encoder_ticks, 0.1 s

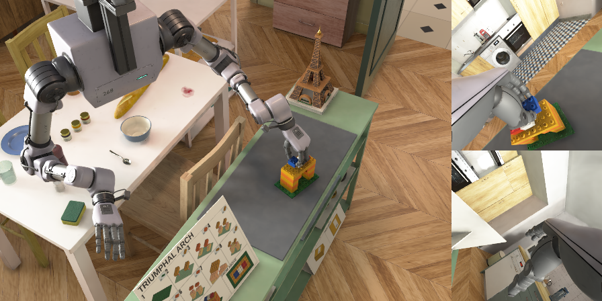R joints -17 17 137 153 53 -161, 454 -291 1103, 54 -45 -71, 79 -1 61, 96, tips 15 -12 123, 26 105 124, 5 106 125, -16 106 122, -40 102 103. L joints -17 40 111 21 -56 28, 416 454 960, 0 1 -100, -99 -17 0, 25, tips 15 -25 124, 22 -65 125, 5 -65 125, -12 -42 56, -28 -40 51. Torso joints 604. Base. Camera 1311 -481 2356, -57 40 -72, 59 80 -3
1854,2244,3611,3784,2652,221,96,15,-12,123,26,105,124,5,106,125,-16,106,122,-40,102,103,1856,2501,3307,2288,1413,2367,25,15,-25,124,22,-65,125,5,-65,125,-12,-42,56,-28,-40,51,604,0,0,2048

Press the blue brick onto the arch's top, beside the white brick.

1854,2243,3611,3782,2651,220,96,15,-12,123,26,105,124,5,106,125,-16,106,122,-40,102,103,1828,2534,3298,2332,1465,2339,10,20,-66,105,20,-42,116,5,-43,115,-12,-43,56,-27,-39,51,604,0,0,2048
